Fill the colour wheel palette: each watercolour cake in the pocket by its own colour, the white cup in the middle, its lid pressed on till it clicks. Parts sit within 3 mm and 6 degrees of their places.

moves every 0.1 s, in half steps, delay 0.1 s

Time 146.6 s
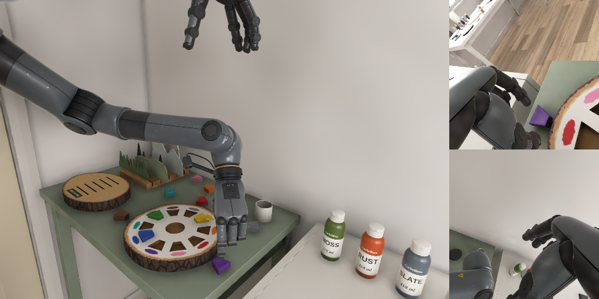C519 R495496392500600500583500555096t517487622i529606623m506607625r482607621e507477300 L501597380500600500482500598025t517482624i526426625m506456575r487460566e414537421

L482514451
L476516438
L477518440
L485518463
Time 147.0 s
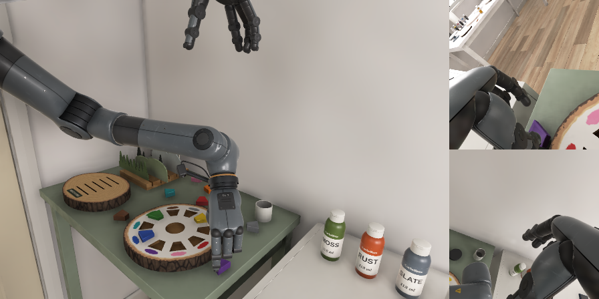C519 R495496392500600500583500555096t517487622i529606623m506607625r482607621e507477300 L497600369500600500482500598025t517482624i526426625m506456575r487460566e412541418

L495520487
L500520500
L500520502
L498516500
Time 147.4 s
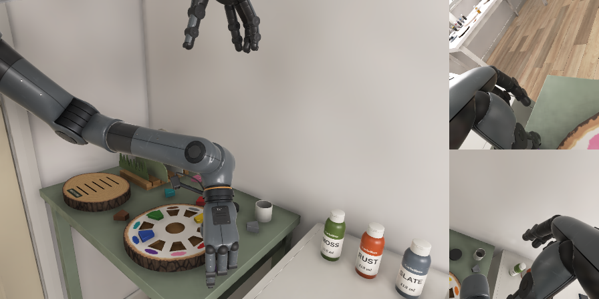C519 R495496392500600500583500555096t517487622i529606623m506607625r482607621e507477300 L496604366500600500482500598025t517482624i526426625m506456575r487460566e412542417

L500510500
L503504503
L506500509
L512500516
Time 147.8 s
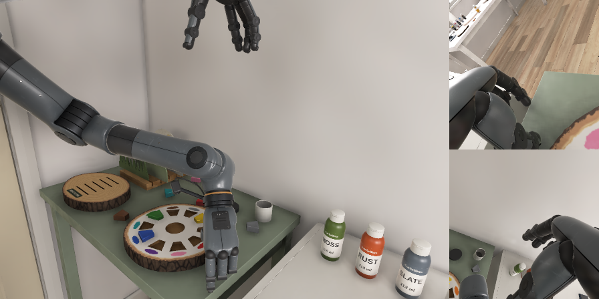C519 R494495392500600500583500555096t517487622i529606623m506607625r482607621e507477300 L497606367500600500482500598025t517482624i526426625m506456575r487460566e412542416

L520500522
L525498527
L526498529
L524500529
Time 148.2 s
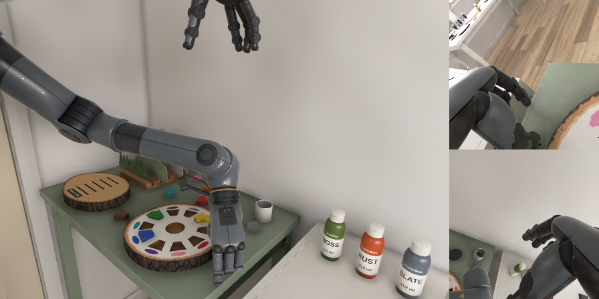C519 R495496392500600500583500555096t517487622i529606623m506607625r482607621e507477300 L501606372500600500482500598025t517482624i526426625m506456575r487460566e416539415

L521500526
L515498519
L509498512
L503490503
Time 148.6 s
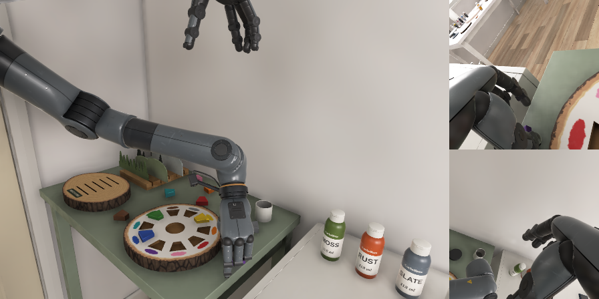C519 R495496392500600500583500555096t517487622i529606623m506607625r482607621e507477300 L505606377500600500482500598025t517482624i526426625m506456575r487460566e419537414

L500480498
L501466506
L506458517500502500500
L516468531500506500500
